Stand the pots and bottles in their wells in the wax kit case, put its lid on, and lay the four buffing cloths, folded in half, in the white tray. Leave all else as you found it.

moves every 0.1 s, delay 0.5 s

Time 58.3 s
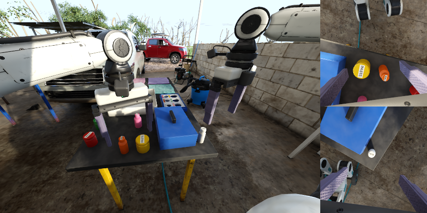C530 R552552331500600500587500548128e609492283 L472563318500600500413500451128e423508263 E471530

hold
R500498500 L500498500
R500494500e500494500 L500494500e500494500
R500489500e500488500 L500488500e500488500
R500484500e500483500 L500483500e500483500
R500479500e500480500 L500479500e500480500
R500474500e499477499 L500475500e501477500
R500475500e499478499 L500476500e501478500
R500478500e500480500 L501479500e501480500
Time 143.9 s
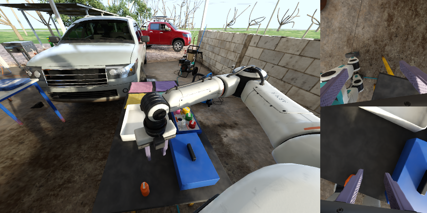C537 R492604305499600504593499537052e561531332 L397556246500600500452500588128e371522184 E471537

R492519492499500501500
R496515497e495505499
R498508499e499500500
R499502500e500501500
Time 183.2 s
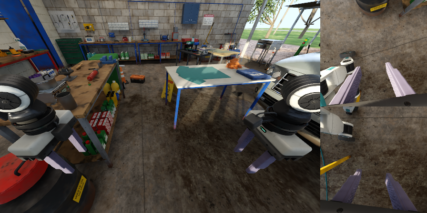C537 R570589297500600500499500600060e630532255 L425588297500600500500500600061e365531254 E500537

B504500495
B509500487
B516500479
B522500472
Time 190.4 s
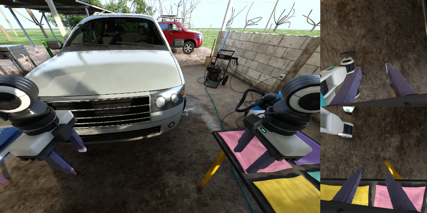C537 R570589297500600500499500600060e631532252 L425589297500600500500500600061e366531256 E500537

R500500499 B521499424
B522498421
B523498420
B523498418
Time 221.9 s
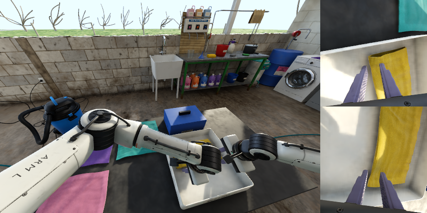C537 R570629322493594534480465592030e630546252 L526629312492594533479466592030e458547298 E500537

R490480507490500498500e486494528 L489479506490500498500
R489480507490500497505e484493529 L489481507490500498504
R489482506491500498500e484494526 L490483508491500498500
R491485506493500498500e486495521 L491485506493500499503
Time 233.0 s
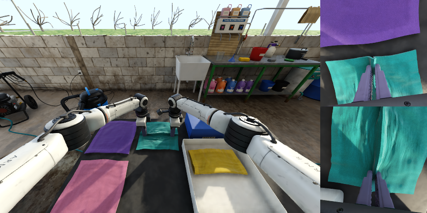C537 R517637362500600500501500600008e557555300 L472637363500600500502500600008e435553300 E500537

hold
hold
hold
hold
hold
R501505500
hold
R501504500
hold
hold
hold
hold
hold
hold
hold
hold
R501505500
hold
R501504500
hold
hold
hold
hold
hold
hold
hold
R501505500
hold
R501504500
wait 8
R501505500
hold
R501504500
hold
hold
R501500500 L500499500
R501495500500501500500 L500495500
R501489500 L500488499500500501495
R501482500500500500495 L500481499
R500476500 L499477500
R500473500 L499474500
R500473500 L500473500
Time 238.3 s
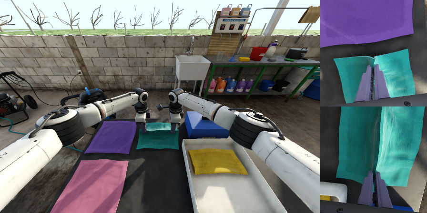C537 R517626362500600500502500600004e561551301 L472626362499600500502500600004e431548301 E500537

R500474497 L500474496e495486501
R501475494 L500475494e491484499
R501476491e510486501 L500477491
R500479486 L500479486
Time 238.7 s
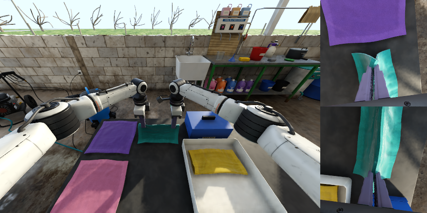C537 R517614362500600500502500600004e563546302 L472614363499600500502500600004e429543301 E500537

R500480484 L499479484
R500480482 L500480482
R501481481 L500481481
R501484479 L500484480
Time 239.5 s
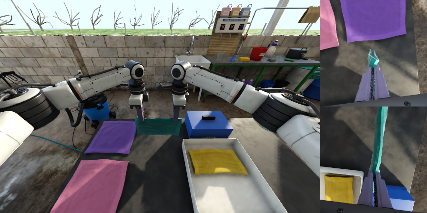C537 R517594352500600501502499600004e573537301 L472594352499600501502499600004e419533300 E500537

R500499473 L500499473e487498495
R500500472e512501496 L500500473
R501500472e512499496 L500500473
R501500473e511495496 L500501473
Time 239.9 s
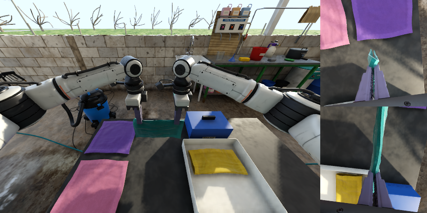C537 R518589341500600501502499600004e579537300 L472589342499600501502499600004e412532298 E500537

R500500474e509490497 L500501473
R500500476e508491497 L500500476
R500500479 L500500480
R500500485 L501499485
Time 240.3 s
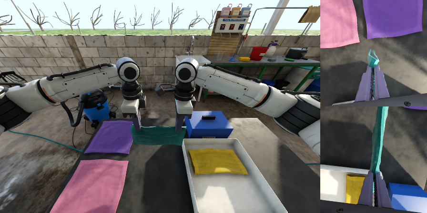C537 R518589329500600501502499600004e585537298 L473589330499600501502499600004e407531296 E500537

R500500490 L500500489
R500500495
L500500499
L500500500
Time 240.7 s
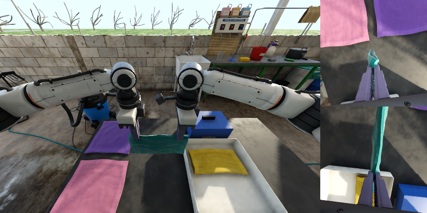C537 R518589319500600501502499600005e589534296 L473589320499600501502499600004e403532294 E500537

R501500500
hold
hold
hold
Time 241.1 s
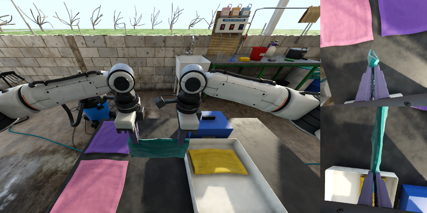C537 R518589316500600500502500600004e589535296 L473589317499600500502500600004e402532294 E500537

hold
hold
hold
B500500493
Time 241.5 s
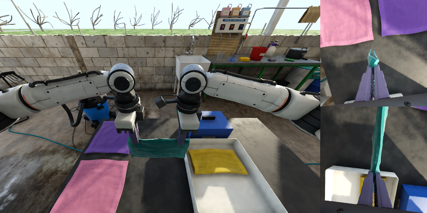C537 R518589316500600500502500600004e589535296 L473589317499600500502500600004e402532294 E500537

B500500478
L501500500 B500500460
R502500500 B500500448
B500500444
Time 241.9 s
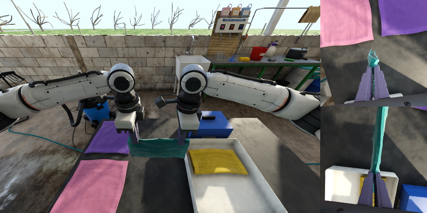C537 R518589316500600500502500600004e589535296 L473589317499600500502500600004e402532294 E500537

L500500500 B500500448
B500500460
B500500479
R499500500
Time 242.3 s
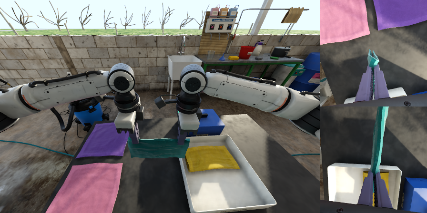C537 R518589316500600500502500600004e589534296 L473589317499600500502500600004e403532294 E500537

R498500500 L498500500
hold
hold
hold
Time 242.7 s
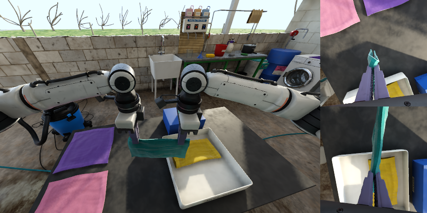C537 R518589316499600500502500600004e589535296 L473589317499600500502500600004e402532294 E500537

hold
hold
hold
hold
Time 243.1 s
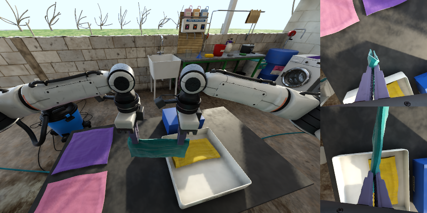C537 R518589316500600500502500600004e589535296 L473589317499600500502500600004e402532294 E500537

hold
hold
R504500501 L504500500
R509500502501499500500 L509500499501499500500
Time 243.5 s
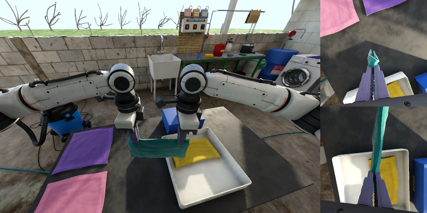C537 R518589316500600500502500600004e589535296 L473589317499600500502500600004e402532294 E500537

R515499503501497500500 L515500499501498500500
R520499503501496500500 L520500498502497499500
R525500504502496500500 L524500498502496500500
R528500505502496500500 L528500497502495500500
R529500506502495500500 L530499497502495500500
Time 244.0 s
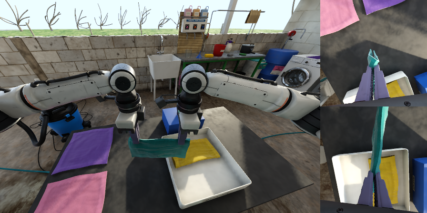C537 R520589316500600501501499600004e591535295 L475589317499600501501499600004e404532295 E500537

R529500506502495499500 L529499498503495500500
R528499505503495499500 L529500498503495500500
R528499505503494500500 L529500497502495500500
R529500506502494500500 L530500497502495500500
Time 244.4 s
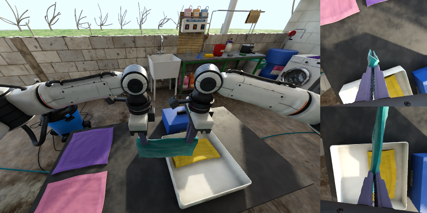C537 R530589318499600503494497600004e600535291 L485589316499600503495497600004e413531298 E500537

R529500506502495500500 L530500498503494500500e529495503
R529500506503496500500 L530500498503495500500e529492501
R529501505503496500500e520499477 L530501498503496500500e528494500
R529503505504496501500e521496476 L529503500504497500500e530500500
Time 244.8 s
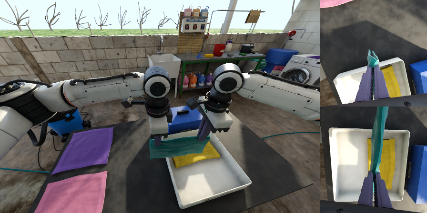C537 R542589321499600507486493599004e609536283 L498589315498600506487494599004e425530301 E500537

R528506505505497501500e519500474 L529506502505497501500e530500498
R524512503504499501500 L525512501504498501500
R519515503503499500500 L519515501504499500500
R511518502502499500500 L511519501
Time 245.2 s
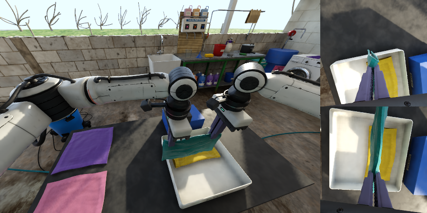C537 R555588323498599510479490597004e618536275 L511588314497599510480490597004e438527302 E500537

R504521499 L504521499
R502523496 L501523497
R501523494 L501523494
R502518492 L502518492
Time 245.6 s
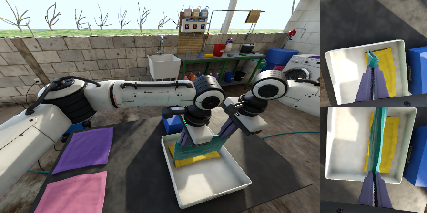C537 R566593325496599516477484596004e624537265 L522593314496599516477483596004e450529301 E500537

R502513490 L502513490
R503509489 L502509489
R503509489 L503509488
R503509490 L503509488
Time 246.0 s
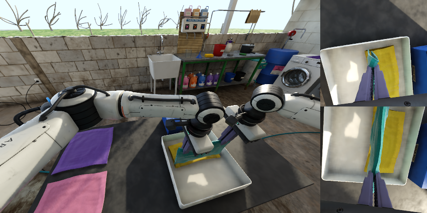C537 R567603323496599517476483596004e626540262 L524603313496599517477483596004e451534301 E500537

R503510490 L502510490
R502510489499500500500 L502510491499500500500
R502511490 L502511490
R502511491 L502511490499500500500
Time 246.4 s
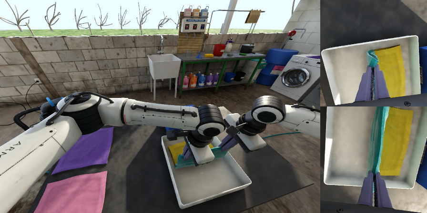C537 R568608319496599517476483596004e628541258 L525608308496599517477483596004e452537301 E500537

R503511490499500500500 L502511490
R503511490 L502511490499500500500
R502511491499500500500 L502511490
R502511491 L502511491e503502499
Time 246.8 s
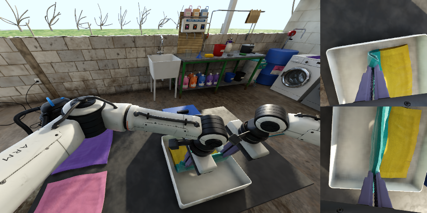C537 R569613314496599516477484596004e629542255 L526613304496599516477484596004e454540300 E500537

R502511491499500499500 L503511491499500500500
R503511490 L502511490498500500500
R503511490498500500500 L502511490498499499500
R503510490498500500500 L503510490498500499500
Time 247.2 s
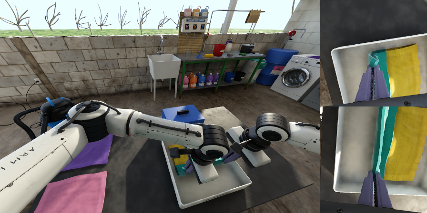C537 R570618310496599515477485596004e630543252 L527617299496599515477485596004e455543300 E500537

R502510490497500499500 L502510490497500500500
R502510490497500499500 L502511490497500500500
R503511490497500499500 L502511490497500499500
R503511490497500499500 L502510490497500499500
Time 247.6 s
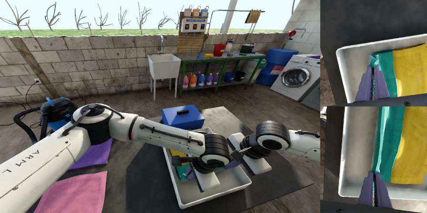C537 R572622306497599513477487596004e631543250 L528622295497599513477487596004e456545299 E500537

R502510490497500499500 L502510490497500499500
R502509491497499499500 L502509491497500499500
R502508492497499499500 L502508493
R502506494 L501506495498500500500
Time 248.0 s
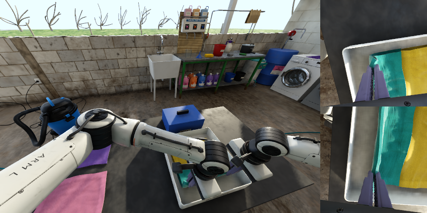C537 R573627301498600509477491597004e631544249 L529627291498600508477491597004e457549298 E500537

R501504496499500500500 L501504496
hold
L500501499
hold
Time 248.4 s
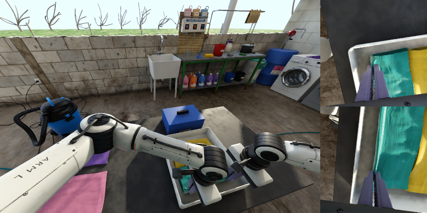C537 R574631297499600504476496597004e631545249 L530631287499600505477495597004e458552297 E500537

hold
R501500500498501500511 L500499500498500499511
R500499500497501499516 L500498500497500499516
R500497501 L500498501
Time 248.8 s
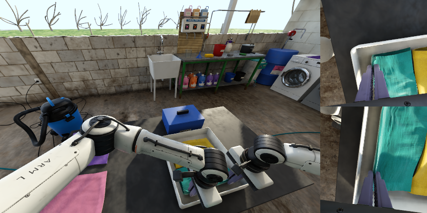C537 R574632296499600504476496597004e631545249 L530632286499600504477496597004e458553297 E500537

R500497501498500500500 L500498501498500500500
R500498500 L500497500
R500498499 L500497500
R500497499 L500497500
R500496499 L501497499
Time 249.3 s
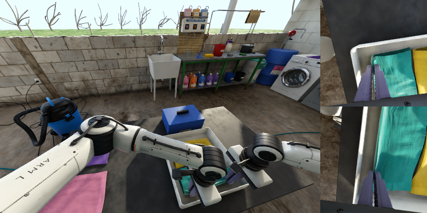C537 R574631297500600501477499597004e631546250 L530632286500600501477499597020e457553297 E500537

R500495500 L501495499
R500492500 L500492499
R500488499500499499500 L500487499
R500484498e502493498 L500483499
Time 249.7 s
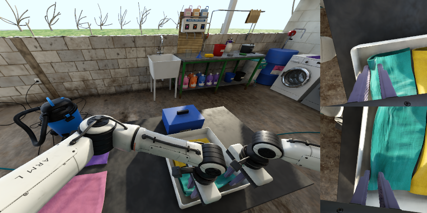C537 R574630296500600500477500597020e631545250 L530630286500600500477500597020e457553297 E500537

R500480499500500500500e503489497 L500480498
R500477500500500500506e502491498 L499478499500499500506
R496478502 L496478503
R492481505500500500516 L492480506500500500516
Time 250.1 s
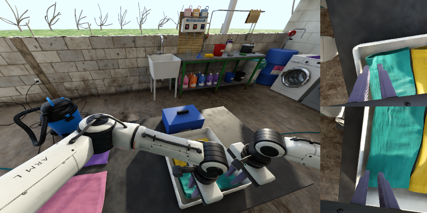C537 R574627296500600500476500597020e631544250 L530627286500600500477500597020e457551298 E500537

R487484508 L487484508
R484486510499500500524 L484487510500500500509
R482487512 L483487512
R482488512500500500507 L482488512500500500507
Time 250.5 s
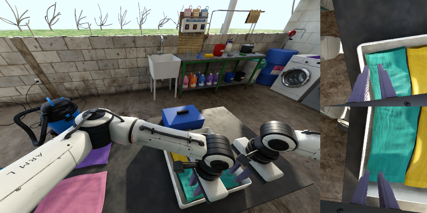C537 R573617296500600500476500597020e631541249 L530617286500600500476500597026e456546299 E500537

R484489510 L484489510
R487490509500500500504 L487491508500500501504e488491502
R491493507500500500500 L490493506
R494496505 L493495504
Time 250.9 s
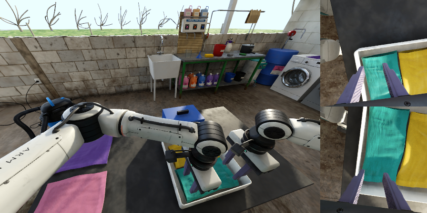C537 R567611300500600499476501597045e628541258 L523611290500600500476500597045e449543301 E500537

R496498502 L496498503
hold
hold
hold
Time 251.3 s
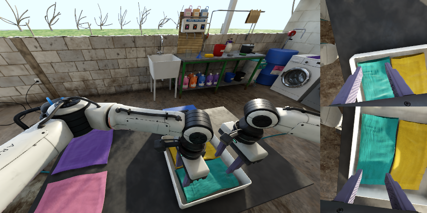C537 R561607304500600500476500597056e624541265 L517607294500600500476500597056e443540302 E500537

B500500504
B500500515
B500500530
R499500501 B500500545
B500500556
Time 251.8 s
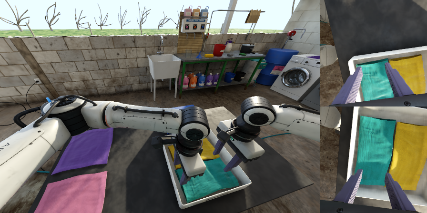C537 R560606305500600500476500597056e624541266 L516606294500600500476500597056e442540302 E500537

L499500500 B500500564
R499500500 B500500569
B500500570
B500500566
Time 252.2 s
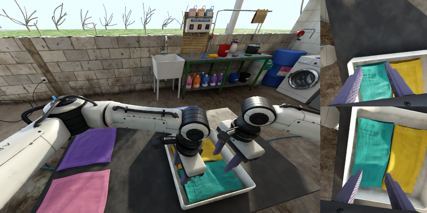C537 R560606305500600500476500597056e623541268 L516606294499600500476500597056e440540301 E500537

B500500558
B500500548
B500500535
R501500500 B500500519
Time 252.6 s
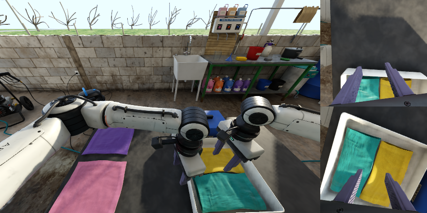C537 R560606305500600500476500597056e622541269 L516606294500600500476500597056e439540300 E500537

L501500500
R502500499
hold
hold
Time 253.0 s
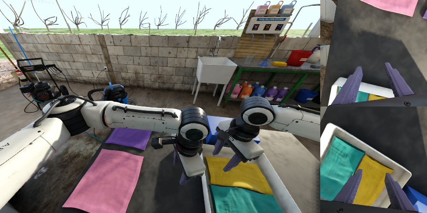C537 R560606305500600500476500597056e623541267 L516606294500600500476500597056e441540301 E500537

hold
R495500499500501500500 L494500501500501500500
R488501499501503500500 L487501503500503500500
R481502498501505500500 L480502505500504499500
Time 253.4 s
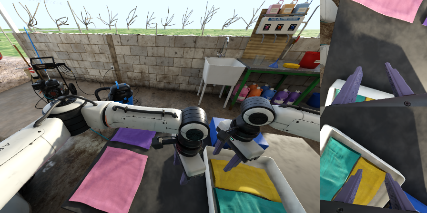C537 R560606305500600500476500597056e624541265 L516606294500600500476500597056e442540302 E500537

R475502497500506500500 L474502506500506500500
R469502497500507500500 L468502507500507500500
R465503496500508500500 L463503508500508500500
R463503496500508500500 L461503509500508500500
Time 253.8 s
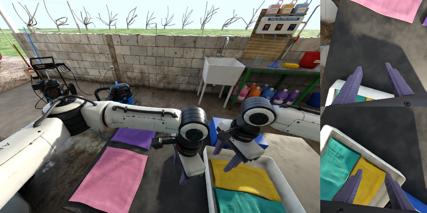C537 R558606305500600500477500597056e623542267 L514606295500600500478500597056e439540302 E500537

R463503496500508500500 L461503508499508501500
R462504496499507500500 L462504508499508501500
R462505496500507501500e469504523 L462505507500507500500
R461505497500506501500 L461505506500506500500e464497485
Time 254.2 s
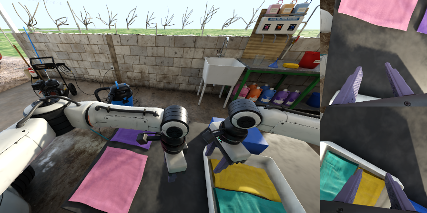C537 R547607303500600501487499599056e615544277 L502607298500600501487499599056e424541301 E500537

R460505498500505500500 L460506506500505501500
R460507498500504500500 L461507506500504501500
R460507498500504501500 L461507505500504500500
R461507498500504501500 L461507504500504500500
